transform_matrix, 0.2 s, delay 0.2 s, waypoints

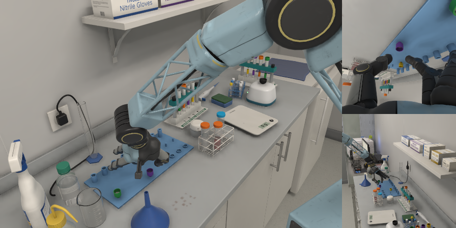R 598 412 976, 40 -31 -86, 62 79 1, 34, tips 0 -30 176, 30 125 157, 0 27 178, -30 119 162. Base. Camera -106 710 1592, 76 -43 -50, -52 -85 -5
matrix: -0.677 0.618 0.400 0.598 0.536 0.786 -0.307 0.412 -0.504 0.007 -0.864 0.976; gripper: 0.034; thumb: 0.000 -0.030 0.176; index: 0.030 0.125 0.157; middle: 0.000 0.027 0.178; ring: -0.030 0.119 0.162
base: 0.000 0.000 0.000

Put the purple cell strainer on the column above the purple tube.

matrix: -0.683 0.611 0.399 0.597 0.533 0.792 -0.300 0.414 -0.499 0.008 -0.866 0.969; thumb: 0.000 -0.029 0.176; ring: -0.030 0.124 0.157
base: 0.001 0.000 0.001
